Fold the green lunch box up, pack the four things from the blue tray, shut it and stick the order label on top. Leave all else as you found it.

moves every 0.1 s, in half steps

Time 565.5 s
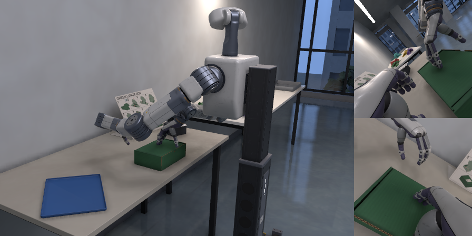C515 R491651694497598482414507551096t515487623i521606624m504606626r487605622l472605602e568620752 L443647699530590532438543435058t515490624i521417625m504417626r488417622l472414609e461604609

R498448501m500499500 L490466487
R500460500m500501499
R500478500 L499498498
R500492500m500501500 L500500500
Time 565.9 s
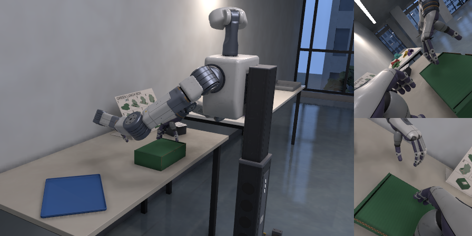C515 R491644694497598481414507551096t515487623i521606624m504606625r487606621l472605602e565619752 L443643697530590532438544435058t515490624i521417625m504417626r488417622l472414609e460602607

Rr501501500
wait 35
Ri499500500m500493500r500498500
Ri497500500m500467494r499480501l500492504
Ri495499500m501445473r500448487l503463506
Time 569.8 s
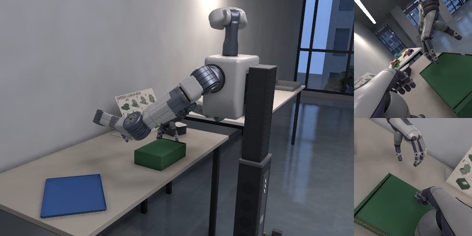C515 R491644694497598481414507551096t515487623i521606624m504601625r488605622l472604602e565619752 L443643697530590532438544435058t515490624i521417625m504417626r488417622l472414609e460602607

Rm502451457r502438458l507439486
Ri497500500m501474462r503459448l506447457
Rm501492477r502488462l504476457
Ri499500500m501499491l501497476
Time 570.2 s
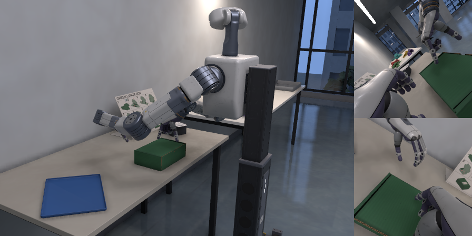C515 R491644694497598481414507551072t515487623i516605624m506544581r490539575l479538576e565619752 L443643697530590532438544435058t515490624i521417625m504417626r488417622l472414609e460602607

Rm500500496l500502493
Rm500500498r500500498l500501496
hold
hold
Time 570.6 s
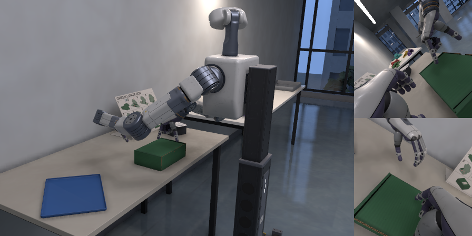C515 R491644694497598481414507551072t515487623i515605624m506544574r490540566l478539561e565619752 L443643697530590532438544435058t515490624i521417625m504417626r488417622l472414609e460602607

R508496521505502504500t500509502i500496501l500500499 L508498483495496503500t500504500i500496500m500496500r500495500l500496500
R517490546508504509500t500518502i500489502e531482535 L521496461489490509500t500509500i500491500m500491500r500491500l500492498
R531484575514508515500t500517501i500487501e557470554 L535492436481484514500
R540480598520510521500t500512500i500487500e577460563 L545490418474480519500
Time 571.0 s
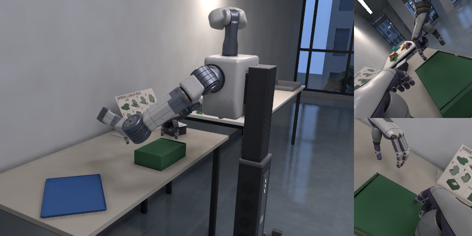C515 R495642705490599488416498554048t515505624i515592626m506544574r490540566l478539560e571616758 L447643688521595525440533427074t515497624i521409625m504409626r488408622l472407608e461602595

R545480609523512521500t500512500i500489500e591454563 L550488410472478520500
R544480612523512521500t500515500i500488500e595446558 L552490409472478520500
R541480611523512521500t500514500i500488500e597438553 L546490419476480518500
R541480611524512523500t500509500i500488500e598430547 L538492432479482515500
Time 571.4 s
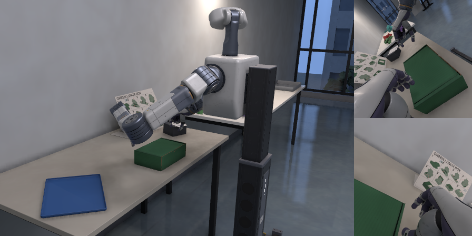C515 R503638728475597505423476559024t515521625i515577626m506544574r490540566l478539560e590606770 L456641671505599509449510414075t515498624i521408625m504408626r488408622l472406607e464594573

R542484608524512523500t500501500i500496500e595428539 L524494459486490508500
R542488613523512521500t501514497i501484497m500500498r500500498l501500498e591422533 L512498481493496504500
R541498611523512521500t500504499i500494499m500500499r499500500l501500499e580424523 L502500496
R539508612523514518500t501516496i502483496m500500498r500500498l500500498e569430516
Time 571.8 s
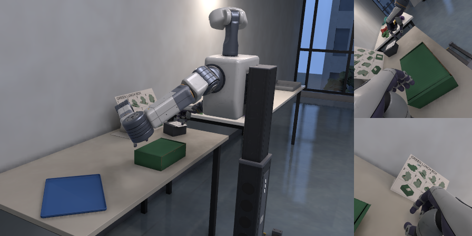C515 R511636751462589523433456559010t516529623i516565624m506543573r490540565l479539559e608591777 L458640667502600505452505412075t515498624i521408625m504408626r488408622l472406607e465591567

R541516611523514518500t499494501i499505501m500500501r500500501l500500501e557438509
R541516611523514518500m500500502e544446506
R541518611526514519500
R539518612525514517500
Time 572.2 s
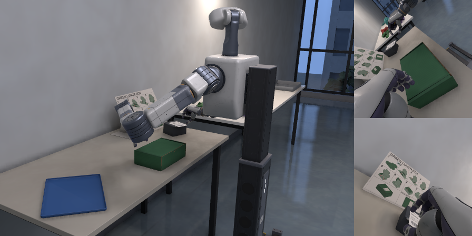C515 R519639774454579541445438556017t515524624i515569625m506543574r490540566l479539560e618579779 L458640667502600505452505412075t515498624i521408625m504408626r488408622l472406607e465591567

R537522609523514518500
R532530600523514518500
R515556580524514516500
R497578559523512514500
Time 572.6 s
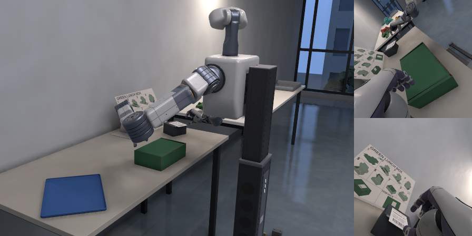C515 R523646793450565557458424550018t514524624i515570625m506543575r490540566l479539560e619580777 L458640667502600505452505412075t515498624i521408625m504408626r488408622l472406607e465591567

R486582535517510513500e461586475
R487568520513508509500
R491538508508506505500
R497514502
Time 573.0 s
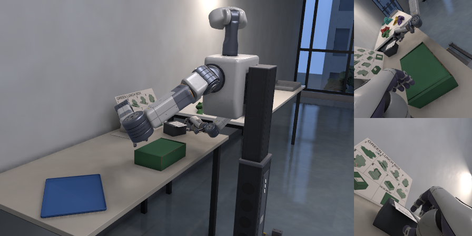C515 R521658797449557564464418545018t514523624i515570625m506543575r490540566l479539560e613594773 L458641667502600504452505412075t515498624i521408625m504408626r488408622l472406607e465591567

hold
hold
hold
R495502508
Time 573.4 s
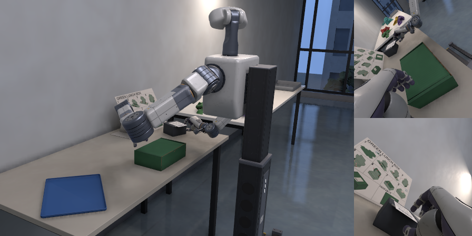C515 R521657797449557564464418545018t514523624i515570625m506543575r490540566l479539560e613595773 L458640667502600505452505412075t515498624i521408625m504408626r488408622l472406607e465591567

R491502515
R483502525
R475502532
R472504539
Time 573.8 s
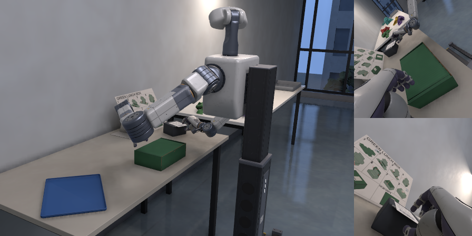C515 R517658803449557564464418545018t514523624i515570625m506543575r490540566l479539560e611595773 L458640667502600505452505412075t515498624i521408625m504408626r488408622l472406607e465591567

R474504538
R481504531
R487502520
R492500510
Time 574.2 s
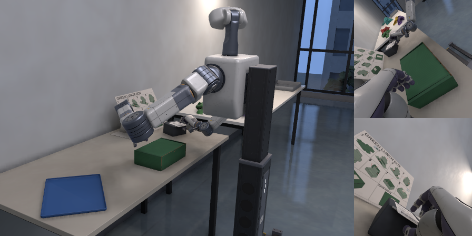C515 R514659808449557564464418545018t514523624i515570625m506543575r490540566l479539560e608597773 L458640667502600505452505412075t515498624i521408625m504408626r488408622l472406607e465591567

hold
hold
R500500500
hold
Rt501505500i500496500
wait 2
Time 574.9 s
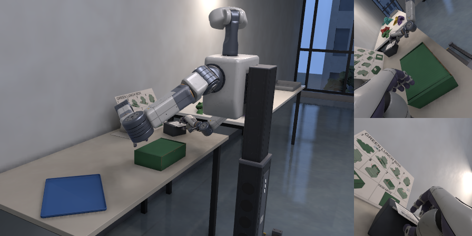C515 R513659808449558564464418545013t515527624i515567625m506543574r490540566l479539560e608597773 L458640667502600505452505412075t515498624i521408625m504408626r488408622l472406607e465591567

Rt500503500i500496500
Rt500503500
Rt500503500i500496500
Rt500503500i500496500
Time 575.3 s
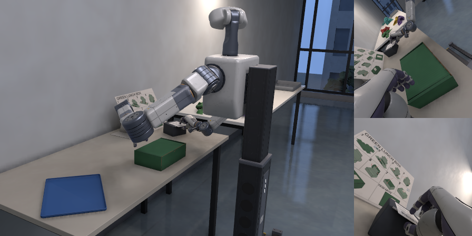C515 R513659808449558564464418545007t515531624i515563625m506543574r490540566l479539560e608597773 L458640667502600505452505412075t515498624i521408625m504408626r488408622l472406607e465591567

Rt499503500i500496500
Rt500503500i501496500
Rt500503500i501496500
Rt500503500i500496500
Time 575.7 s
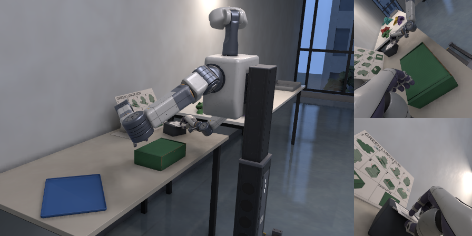C515 R513659808449558564464418545001t515534624i516558625m506543574r490540566l479539560e608597773 L458640667502600505452505412075t515498624i521408625m504408626r488408622l472406607e465591567

Rt500503500i500496500
Rt500504500i500496500
Rt500504500i501495500
Ri501496498m500500499
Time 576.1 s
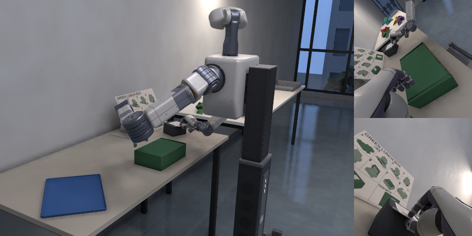C515 R513659808449557564464418545000t515537624i516555626m506543574r490540566l479539560e608597773 L458640667502600505452505412075t515498624i521408625m504408626r488408622l472406607e465591567

R499500503t501509497i502490496m500500497r500500498l500500498
Rt502515494i503484493r500500497l501500497
Ri503484493m500500497r500500497
Rt501513495i502482493m500500497r500500497l501501497
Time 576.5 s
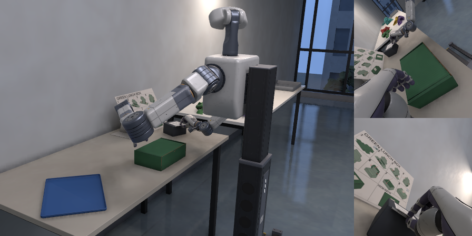C515 R513658808449557564465418545000t516541623i518554625m506543572r490540563l479539557e608597773 L458640667502600505452505412075t515498624i521408625m504408626r488408622l472406607e465591567

R499502498m500500497r500500497
R499500498m500500497r500500497l500500498
Ri503484493m500500497r500500497l500500498
R500500500m500500497l500500498
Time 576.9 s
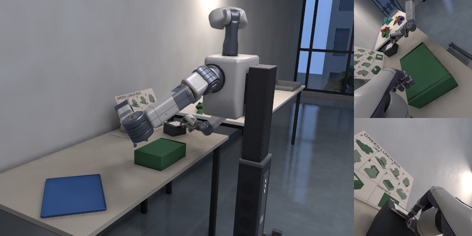C515 R513658808449557564465418545000t516541623i518553625m506544567r490540560l479540554e608596774 L458640667502600505452505412075t515498624i521408625m504408626r488408622l472406607e465591567

Rm500500497r500501498l500501498
R498500497
R498498497m500501498r500501498l500501498
hold
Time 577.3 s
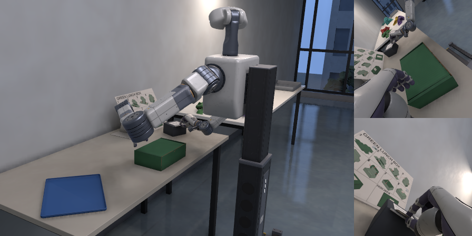C515 R513657809449557565465418545000t517540623i521552625m506544564r490541557l478541552e608596774 L458640667502600505452505412075t515498624i521408625m504408626r488408622l472406607e465591567

R500496496
R500490493t500513495m500501499r499502499
R504478488
R508464483
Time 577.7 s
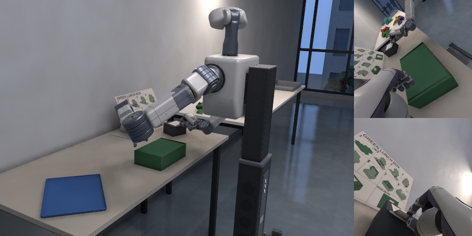C515 R513655808449558564464418545000t516542623i521551625m506545563r490542556l478542551e609595774 L458641667502600504452505412075t515498624i521408625m504408626r488408622l472406607e465591567

R514450484t502512495
R514438484
R515424483e524444520
R514422484t504512495i498485493
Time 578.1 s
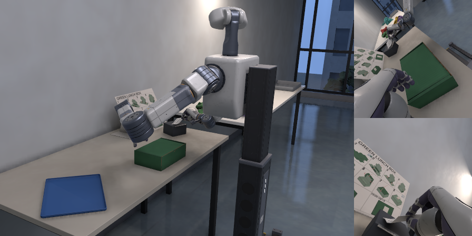C515 R516643804449558564464418545000t516542623i521550625m506545563r490543556l478542551e614586777 L458641667502600505452505412075t515498624i521408625m504408626r488408622l472406607e465591567

R510434486
R506458491
R502480496
Rt504513495i496485492
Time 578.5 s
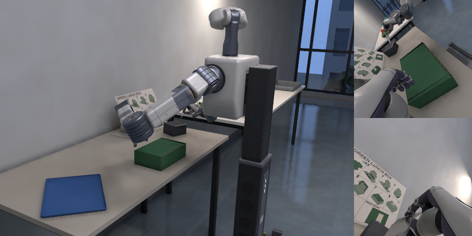C515 R518634802449558564464418545000t516542623i524549625m506545563r490543556l478542551e617580779 L458640667502600505452505412075t515498624i521408625m504408626r488408622l472406607e465591567

hold
Rt506513495i497485493
R500500496
R493498478499498498500t508513495i500486494
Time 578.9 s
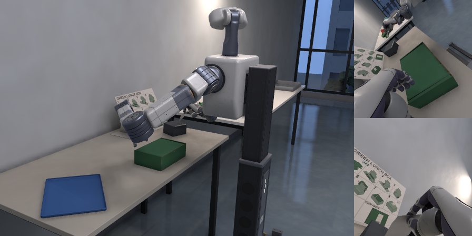C515 R518634802449558564464418545000t515542623i519550625m506545563r490543556l478542551e617580779 L458640667502600505452505412075t515498624i521408625m504408626r488408622l472406607e465591567

R487496456496496498500
R477494425495492496500
R471492400495490496500i498485493
R466490389494488494500
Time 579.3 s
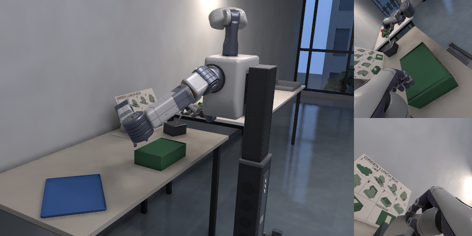C515 R514633789448561560460420546000t516542623i521550625m506545563r490543556l478542551e616583778 L458640667502600504452505412075t515498624i521408625m504408626r488408622l472406607e465591567

R465490387494488494500e475542490
R466492389496488493500t509514495i502487494e468548487
R466490389496488493500e465554482
R466492389494488494500e464562476
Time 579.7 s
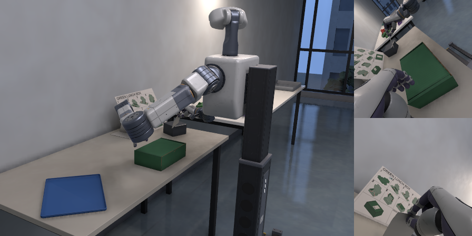C515 R507631766446565554453424545000t517542623i520551625m506545563r490543556l478542551e610593775 L458640667502600504452505412075t515498624i521408625m504408626r488408622l472406607e465591567

R467494391495488496500t507513495i500484493e460562473
R469500397495488496500
R470502403495490496500i501486494
R471508408495490496500
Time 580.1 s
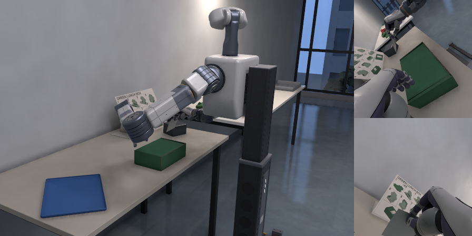C515 R501630748445568548448427544000t516542623i517551625m506545563r490543556l478542551e601606768 L458640667502600504452505412075t515498624i521408625m504408626r488408622l472406607e465591567

R472508407497490495500e451558455
R473508408497492495500e450554454
R472508409495492496500e449552449
R472510409495492496500e452548445
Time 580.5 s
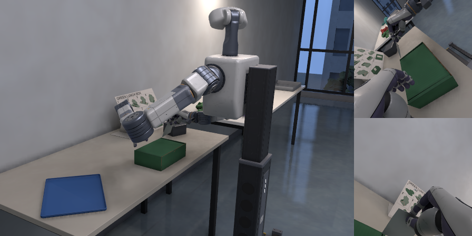C515 R495632727444571542443430543000t517542623i517551625m506545563r490543556l478542551e592617759 L458640667502600504452505412075t515498624i521408625m504408626r488408622l472406607e465591567

R472510409496492498500e452544443
R473508411496492498500e453540440
R474510413495492496500e456536440
R483522431496492493500
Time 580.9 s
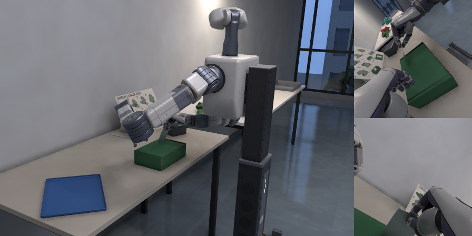C515 R490634708444574538439432541000t517542623i517551625m506545563r490543556l478542551e582626747 L458640667502600504452505412075t515498624i521408625m504408626r488408622l472406607e465591567

R491534451495494492500
R500544474495498492500
R507548489493500493500
R510546494493500493500t506513494
